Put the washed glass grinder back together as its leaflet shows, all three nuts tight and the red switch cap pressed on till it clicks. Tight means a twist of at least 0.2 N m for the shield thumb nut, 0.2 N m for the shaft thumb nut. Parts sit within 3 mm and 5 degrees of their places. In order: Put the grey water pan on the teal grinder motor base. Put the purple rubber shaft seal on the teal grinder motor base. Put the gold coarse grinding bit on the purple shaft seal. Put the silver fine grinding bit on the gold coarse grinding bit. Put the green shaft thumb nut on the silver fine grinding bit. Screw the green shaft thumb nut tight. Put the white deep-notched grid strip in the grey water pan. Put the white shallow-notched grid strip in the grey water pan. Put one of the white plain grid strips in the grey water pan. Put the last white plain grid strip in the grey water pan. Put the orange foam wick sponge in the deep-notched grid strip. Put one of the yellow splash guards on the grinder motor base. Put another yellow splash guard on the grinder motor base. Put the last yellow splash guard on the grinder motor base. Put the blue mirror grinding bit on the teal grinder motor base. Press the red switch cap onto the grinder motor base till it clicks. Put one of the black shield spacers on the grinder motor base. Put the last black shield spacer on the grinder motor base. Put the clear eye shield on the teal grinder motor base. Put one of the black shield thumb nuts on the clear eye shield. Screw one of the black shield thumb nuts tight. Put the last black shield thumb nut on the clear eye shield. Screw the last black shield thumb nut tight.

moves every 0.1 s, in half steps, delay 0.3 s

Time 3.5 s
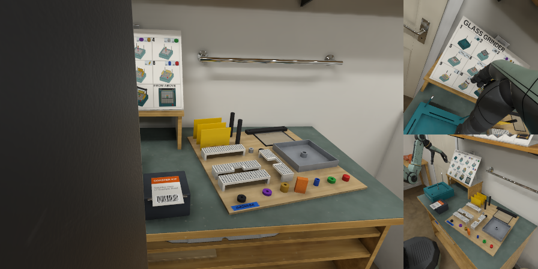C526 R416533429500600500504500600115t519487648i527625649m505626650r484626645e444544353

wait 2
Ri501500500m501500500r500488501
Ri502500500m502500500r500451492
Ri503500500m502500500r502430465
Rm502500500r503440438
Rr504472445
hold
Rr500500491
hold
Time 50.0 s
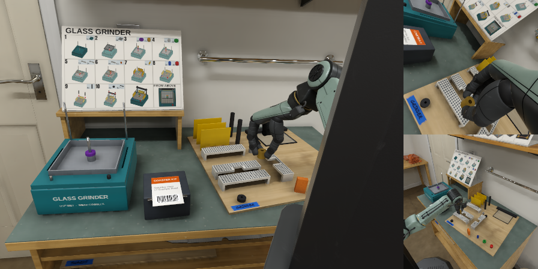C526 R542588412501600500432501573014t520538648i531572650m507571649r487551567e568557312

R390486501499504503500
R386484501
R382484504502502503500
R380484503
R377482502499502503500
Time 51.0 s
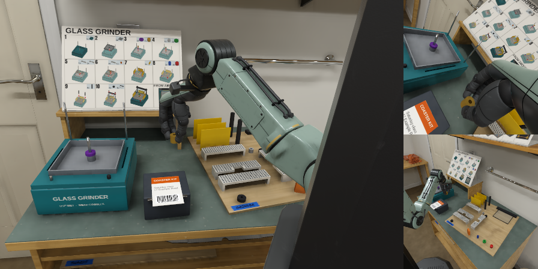C526 R477579413500600500436500577014t519538648i531572650m507571649r487551567e554555334

R375482503501504502500
R377484502
R381490502499502503500
R396500502
R417510502501502502500
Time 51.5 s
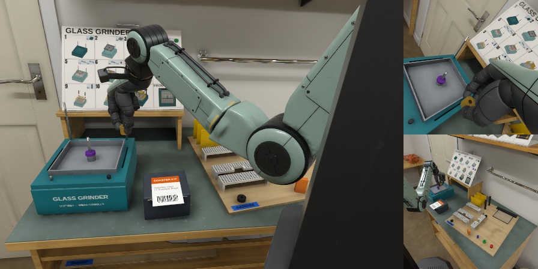C526 R443574413500600500438500579014t520538648i531572650m507571649r487551567e531547345

R449522503
R475526502
R494518502
hold
hold
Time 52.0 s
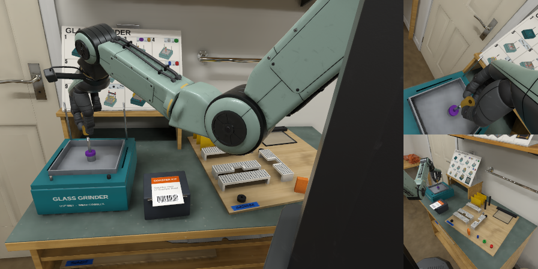C526 R423578413500600500440500580014t520538648i531571650m507571649r487551567e518539349

R501500502
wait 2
R501500502t503514496i498490496m501495498r500501500
R501502502
R501506502
R500510500
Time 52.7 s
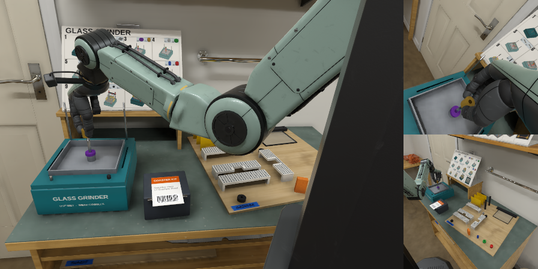C526 R423579413499600500440500580014t520538648i531571650m507571649r487551567e518539349

R500510500
R502512499
R500514500
R498510501
R500508500
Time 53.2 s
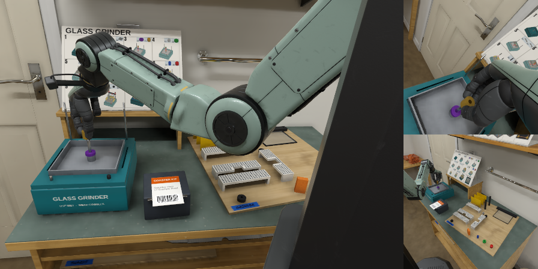C526 R423581413499600500440500580014t520538648i531571650m509571649r487552567e518540349

R500510500
R500512500
R500510500
R500510500
R500510500
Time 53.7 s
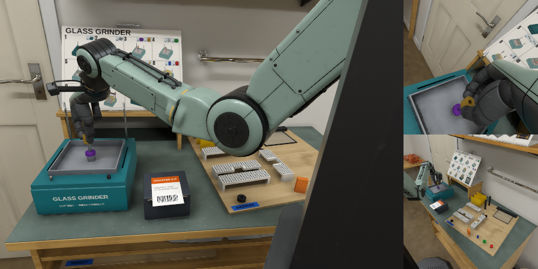C526 R423584413500600500440500580014t520538648i531571649m509571649r487552567e519540348

R500510500
R500510500
R500510500
R500510500
R500510500
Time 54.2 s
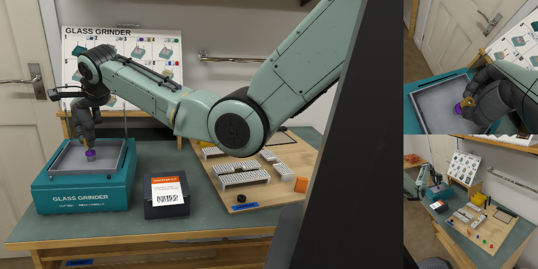C526 R423587413499600500440500580014t520538648i531571649m509571649r487552567e519540348

R500510500
R500510500
R500510500
R500506500
hold
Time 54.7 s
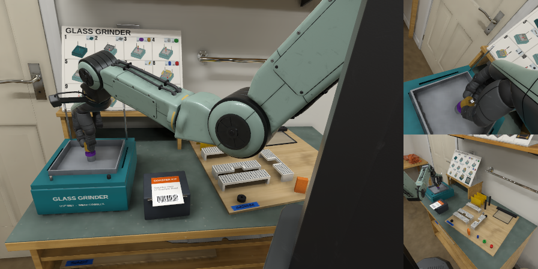C526 R423590413500600500440500580014t520538648i531571649m509571649r487552567e519540348

hold
R500500500t502510497i498494498m500497499
Rt500502500i500499500m500499500
Rt500499500i500501500m500501500
hold
Rt500499500i500501500m500501500
Ri500501500m500501500
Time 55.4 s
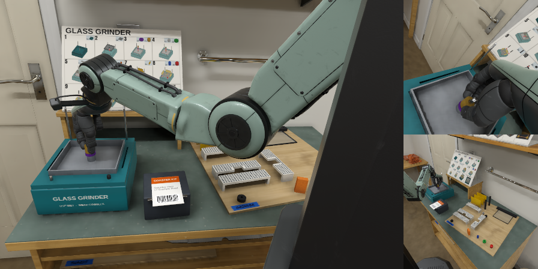C526 R423591413499600500440499580015t520537648i532572650m509571649r487552567e519541348

Rt500497500i500504500m500504500
Rt500495500i500508500m500509500r500498504
Rt500495500i499506500r500497507
Rt500498500m500504500r500497509
R500494500t500501500r500499507
R500478500r500500505
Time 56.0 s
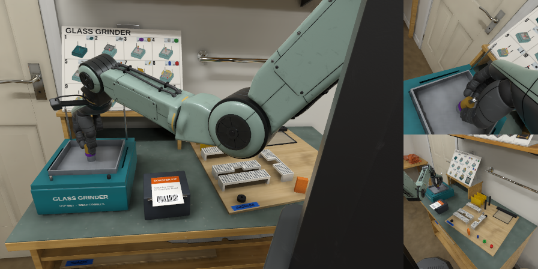C526 R423591413499600500440500580029t520531649i531580650m509580649r487550571e519541348

R500460500r500500503
R500448500
R500450500
R500470500499500498500r500500501
hold
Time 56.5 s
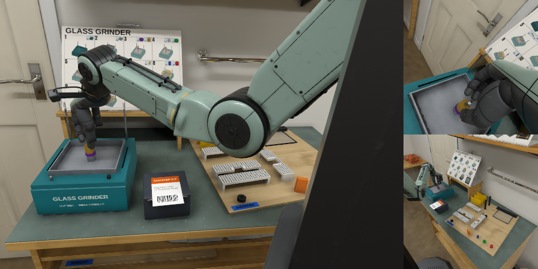C526 R423584413499600500440499580029t520532649i531580650m509580649r487549579e519540348

hold
hold
Ri500501500
Rt499493501i499509502m499493496
Rt499478503i496522503m498480480
Rt500464501i494533501m499474460
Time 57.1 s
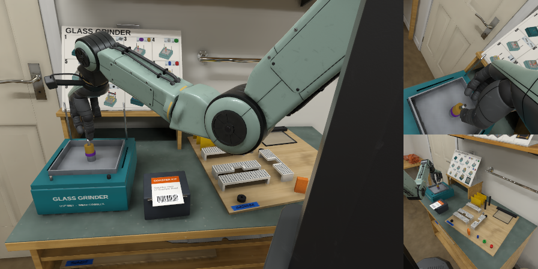C526 R423580413500600500440500580029t520532649i531580650m509580649r487549580e518539349

Rt500464498i492531498m500482454
Rt500475496i493522496m501492463
Rt500488497i495511497m501498484
Rm501499493
Ri499502499m500500496
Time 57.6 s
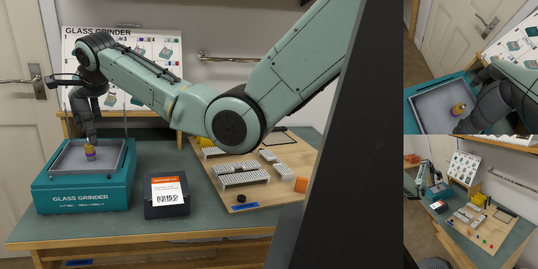C526 R423580413500600500440500580076t519491649i522620650m507553598r487549580e518539349

R504496499t500503501i499498501
R514484500500504500500t500507501i499494501
R530476502500506500500t500510501i500492501
R555480504500508500500t500510500i500490500
R583490505502510499500t500510500i500490500
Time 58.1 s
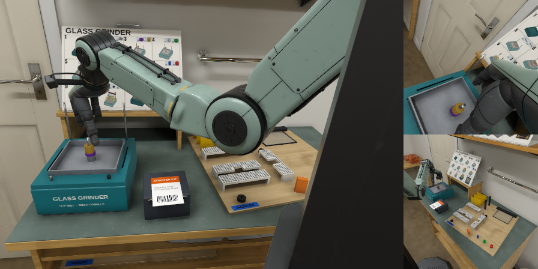C526 R424578413500600500441500580077t519490648i519620650m508552589r487549580e518540349

R604500505502512499500t500510500i500490500
R616508505500512500500t500511500i500490497
R621512509500512500500t500510496i500489491
R621514513502514499500t500511489i501490486
R620516519501514497500t501510484i502491484
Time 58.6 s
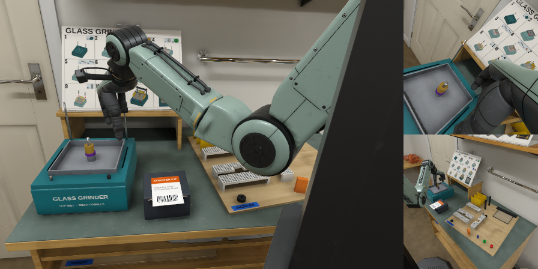C526 R444576414499600501448499585054t520505649i519605650m508552589r487549580e529546345

R619516524501514497500i502492489
R618516530501514497500t502506490i502491495
R617516535502514499500t502507495i501495499
R615514539502514499500t501509497i500497500
R612514546502516499500t500503500i500499499
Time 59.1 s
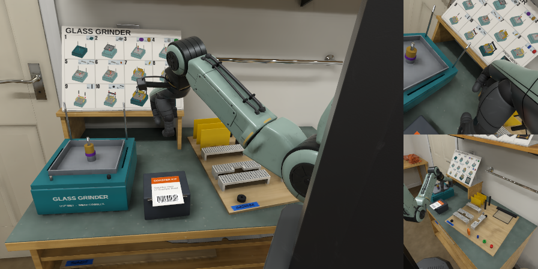C526 R481580421499600502460498592029t521521632i522587631m508552589r487549580e553555335

R609516552502516499500t499498501i500496499m500500499r500500499
R606516559502516499500t500495500i500498500m500500501r500499500
R602514564502514499500t500500499i500498500m500500501r500499500
R599512569502514499500t501505499r500500501
R597514575502516499500r500501500
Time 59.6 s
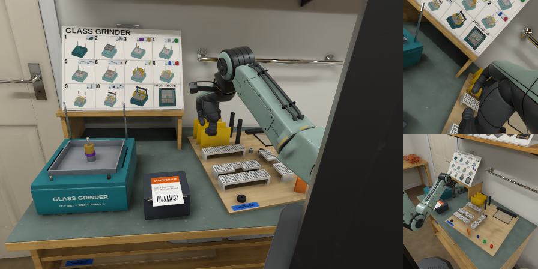C526 R512584434499600503474497596022t522525630i523581630m508552589r487548579e562557332

R593516580502516499500
R589518580502514499500t500502499i500496499m500500499r500500498
R586526580503514498500t500501500i500499500m500501500r500499500
R579546575503512498500i500499500r500499500
R565564562502510499500t500501500i500502500r500500501
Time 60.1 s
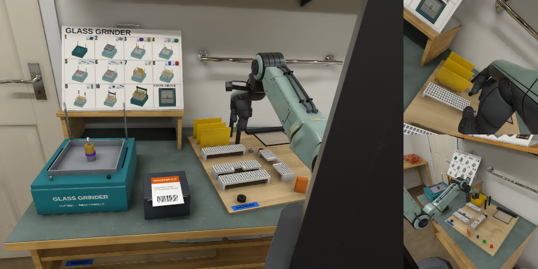C526 R539589455499600503487497599017t522530629i523581630m508552590r487549580e563555342

R545574542504508499500i500501500
R523574523504506499500
R508560509
R501542502m500499500
R497522499
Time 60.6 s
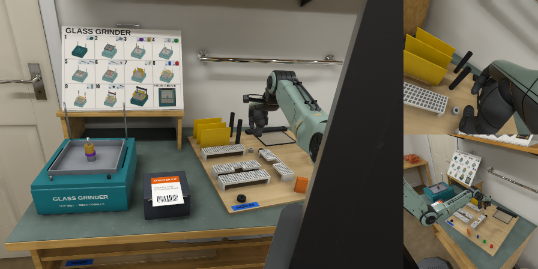C526 R554604469499600504495496600016t522532628i523581630m508553590r487548580e566552351

hold
hold
R500514500
R499532498
R499540498
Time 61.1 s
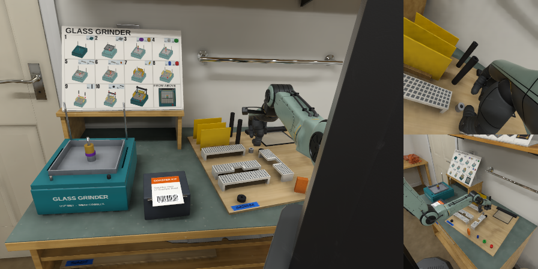C526 R554612470500600505496495600015t522532628i523581630m508552590r487548580e566552351

R500542500
R500536500
R500528500t500501500i500499500
R500514500t500505500i500496500
hold
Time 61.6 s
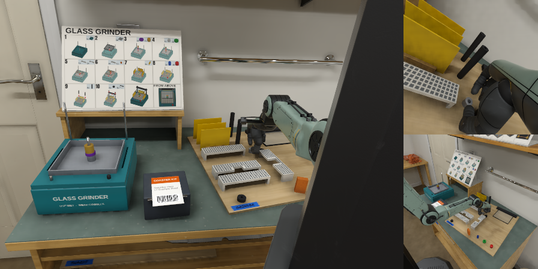C526 R554622470500600505496495600015t522532628i523581630m508552590r487548580e566552352

R500500500i501495500
Ri501495500
Rt500501500
Rt500501500i500495500
Rt500502500i500495500
